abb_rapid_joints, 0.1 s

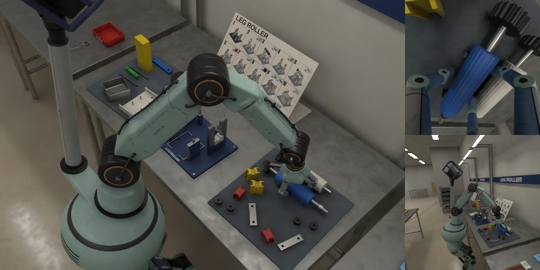R joints 39 29 104 28 32 -65, 427 -307 896, 25 1 -97, 97 6 25, 76, tips 0 -46 147, 40 23 147, -40 23 146. Torso joints 257. Base. Camera -339 -729 2076, 43 50 -75, 76 -65 0
MoveAbsJ [38.7,29.2,104.2,28.5,31.7,-64.5], vmax, fine, tool0;
g_MoveTo 76.1;
Set_thumb [0.0,-46.0,146.6];
Set_index [39.9,23.0,146.7];
Set_middle [-39.8,23.1,146.4];
Set_torso [257.0];
Set_base [0.0,0.0,0.0];

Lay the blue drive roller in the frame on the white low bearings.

MoveAbsJ [39.0,29.3,104.2,29.5,31.8,-65.6], vmax, fine, tool0;
g_MoveTo 76.6;
Set_thumb [0.0,-46.2,146.7];
Set_index [40.1,23.3,146.7];
Set_middle [-40.0,23.3,146.4];
Set_base [-0.1,0.0,0.0];
